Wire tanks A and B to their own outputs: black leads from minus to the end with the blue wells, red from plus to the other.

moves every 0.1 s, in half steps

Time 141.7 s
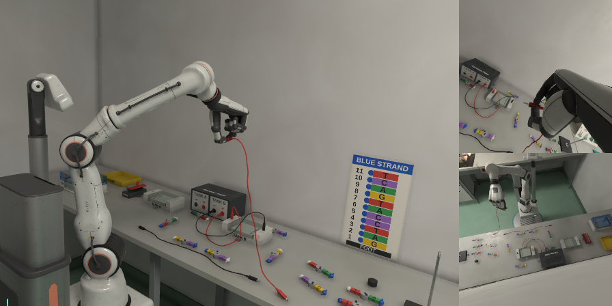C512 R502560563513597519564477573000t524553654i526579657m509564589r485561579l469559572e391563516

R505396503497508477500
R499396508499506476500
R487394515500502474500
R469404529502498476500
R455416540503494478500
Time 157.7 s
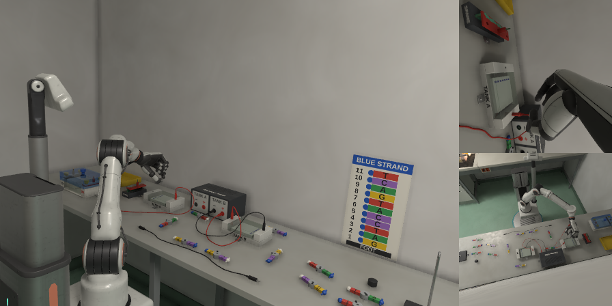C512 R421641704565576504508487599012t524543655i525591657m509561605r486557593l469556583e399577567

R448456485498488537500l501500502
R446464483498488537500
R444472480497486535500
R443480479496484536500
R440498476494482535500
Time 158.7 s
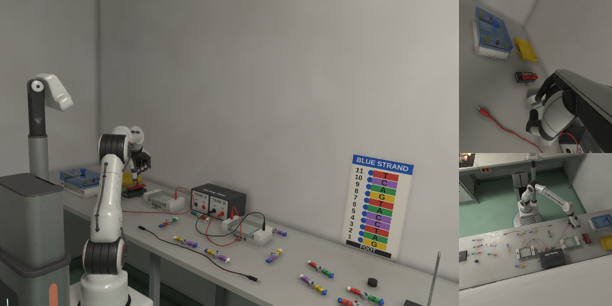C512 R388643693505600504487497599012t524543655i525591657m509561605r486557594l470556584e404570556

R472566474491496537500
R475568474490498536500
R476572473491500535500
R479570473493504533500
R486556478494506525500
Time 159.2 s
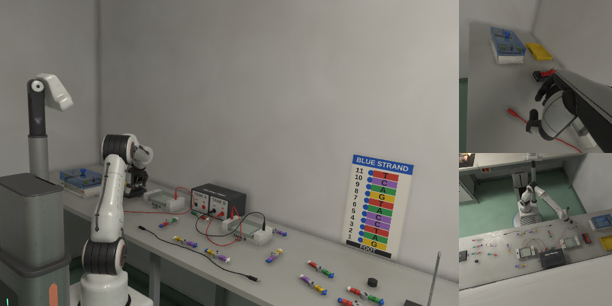C512 R378661686473596497486500599012t524543655i525591657m509561605r486557594l470556584e407571557

R489538483495504516500
R494520489497502510500
hold
hold
hold
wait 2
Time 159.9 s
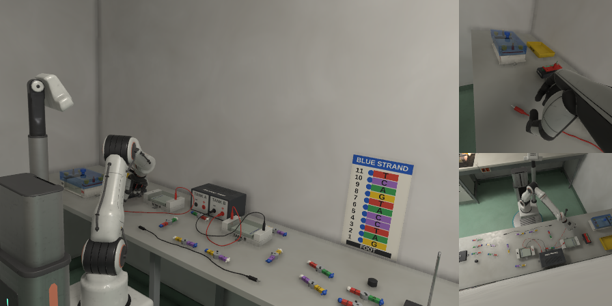C512 R376666684465593495488501599012t524543655i525591657m509561605r486557594l470556584e408571558

R500500497
hold
hold
hold
R489508496
R475518494500502500500
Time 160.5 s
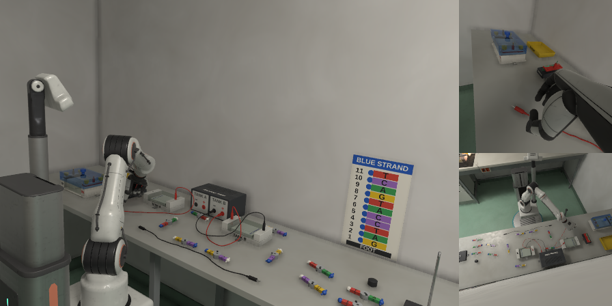C512 R375667684465593495488501599012t524543655i525591657m509561605r486557594l470556584e407572558

R464530490
R460536488503504500500
R468540492
R479540493
R489532496
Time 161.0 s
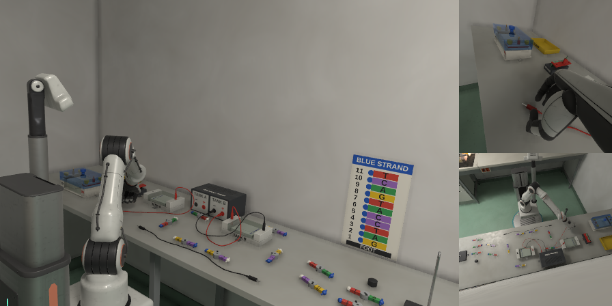C512 R367677683465594497490500600012t524543655i525591657m509561605r486557594l470556584e404573560

R498522497
hold
R502500499
hold
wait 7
R502502499
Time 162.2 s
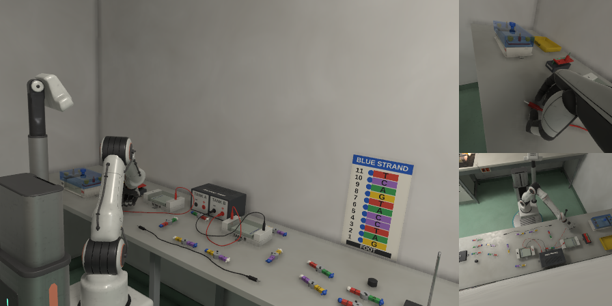C512 R366681682465594497490500600012t524543655i525591657m509561605r486557594l470556584e404573561

R502508499
R499510498
R500508497
R500508497
R500508497498500501500
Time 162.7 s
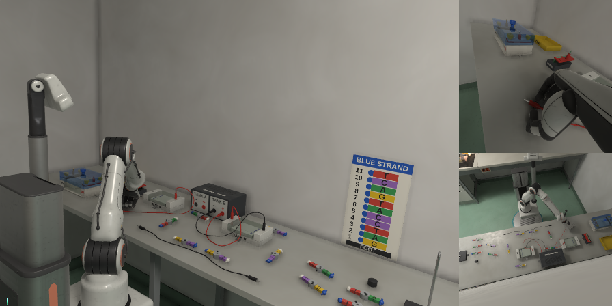C512 R366683683465594497490500600012t524543654i525591657m509561605r486557594l470556584e404574562

R500498497500500500500
hold
hold
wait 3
Rt500502500i500497500
Rt500504500i500495500
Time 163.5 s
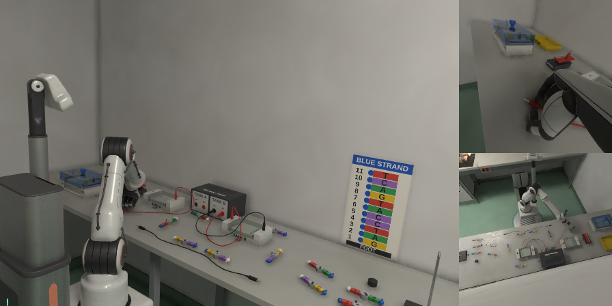C512 R366683682465594497490500600010t524544654i525590657m509561605r486557594l470556584e404574562

R500500497498500501500i500495500
Rt500503500i501495500
R502500499t500502500i501495500
Rt500502500i501495500
Rt500503500i500495500
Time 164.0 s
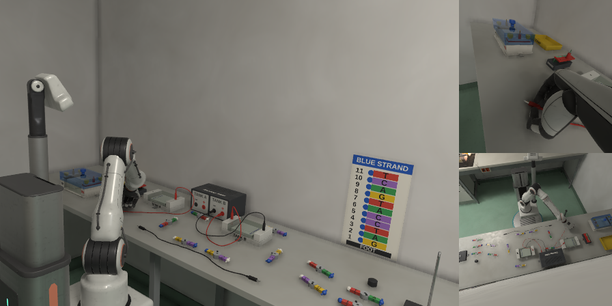C512 R366684682464593496490501600002t525548654i526582657m509561605r486557594l470556584e404574563

Rt500503500i500495500
R499500498t499504500i500495500
Rt500499500i500499500
Rt500504498i501496497m500500499r500500498l500500498
Rt501508496i502492495m500500495r500500496l500500496
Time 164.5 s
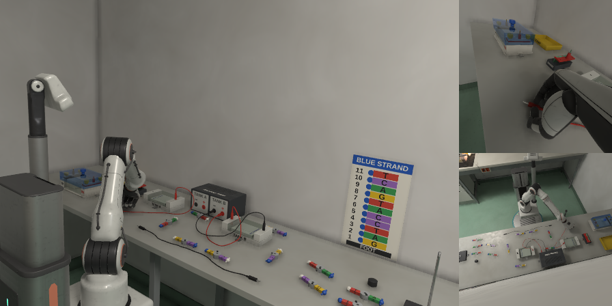C512 R366684682464593496490501600000t525550654i526578656m509561604r486557593l470556583e404574563

Rt501512495i502489494r500500496l501500496
Rm500500495r500500496l501501496
R502500499t501510497i501491496m500500496r500500496l501501496
Rt501508497i501492496m500500496r500501496
Rt502510497i502491496m500500496r500501496l500501497
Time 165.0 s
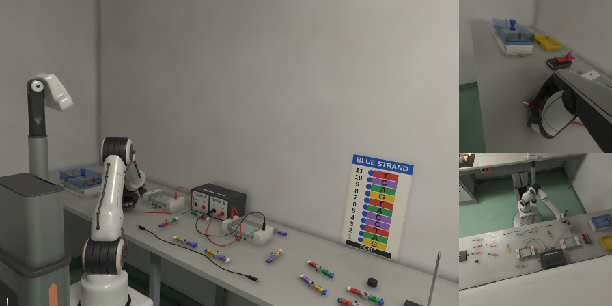C512 R366684682464593496490501600000t524551654i526578656m510562596r486557586l470557577e404574563

Rt502511496i502490495m500500496r500501496l500501497
Ri502489494m500500496r499501496l500501497
R500496497t501511495m500500496r499501496l500501497
R500486497m500501497r499501497
R500470500t501510496i502491495m500501497r500502498l500501498
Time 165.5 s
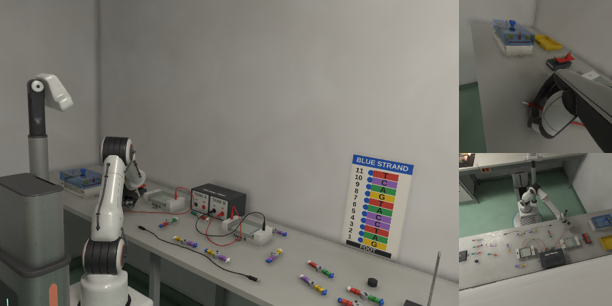C512 R366682682464593496490501600000t524551654i526578656m510562590r486559580l469559573e404574562

R502444503501502502500t501506498i501494497m500502498
R502422506501506504500t501504499i501496498r500502499
R503404513499510506500t501505498i501495497
R502398519499512508500t501507497i501494497
R502394522499514508500t501508496i501492496
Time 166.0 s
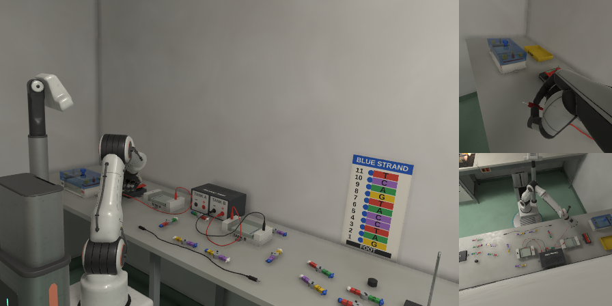C512 R366659687459591499499500600000t524551654i526578656m510564589r486561579l469559572e405571556

R503394523501516507500t502509496i502491496
R506392521501520507500t502511495i502490494
R512394516501520507500t502512495i502489494
R524396504499522506500
R536400494498526507500t502513495i502488494
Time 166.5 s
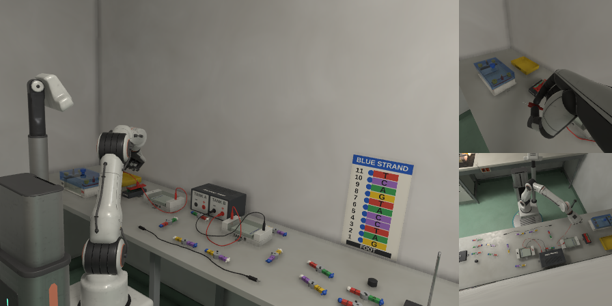C512 R370630692454588508520501598000t525552654i526578657m510564589r486561579l469559572e405568551

R549406482498530507500
R563416471497532505500
R570432460495534507500
R571448455494534505500
R571460452492536503500
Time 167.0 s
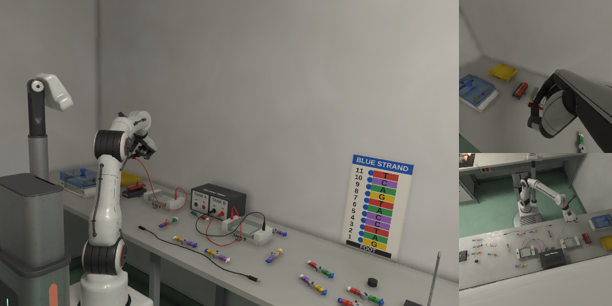C512 R388610683453586521550507586000t524552654i526578657m510564589r486561579l469559572e407564537

R573464451492536503500
R573474453494534505500
R574480455494534505500
R574486458492536503500
R572490462492536503500
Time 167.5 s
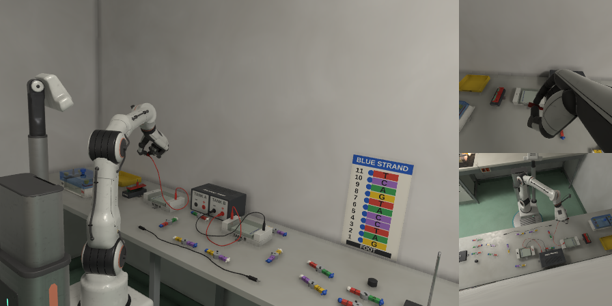C512 R408603672457584533576514563000t524552654i526578657m510564589r486561579l469559572e408562525

R571496465494536502500
R573502466494536502500
R571508470493536501500
R570516476493536501500
R568524480493536501500
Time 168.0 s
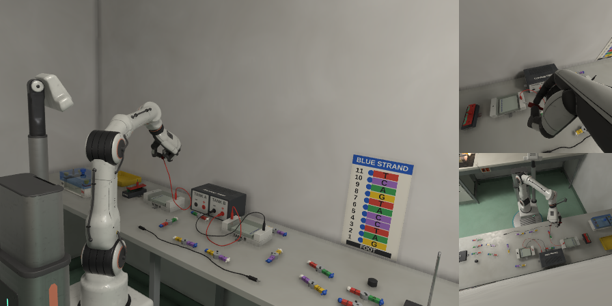C512 R429605665468585543593519532000t524552654i526578657m510564589r486561579l469559572e408562521

R569532484491536502500
R564542488490536500500
R561552493489536499500
R554562498489536499500
R548570503489536496500
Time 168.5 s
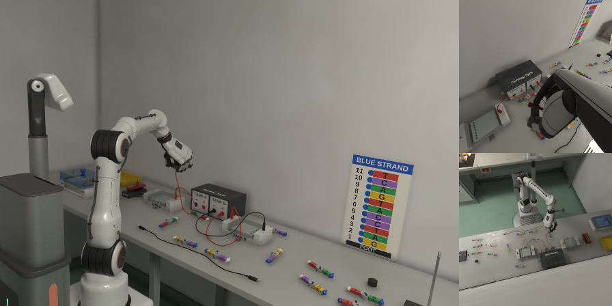C512 R446618663483588545598520497000t524552654i526578657m510564589r486561579l469559572e409562528

R542578508488534494500
R535586513488534491500
R531594517489534489500
R526596520490534487500
R524596522490532485500
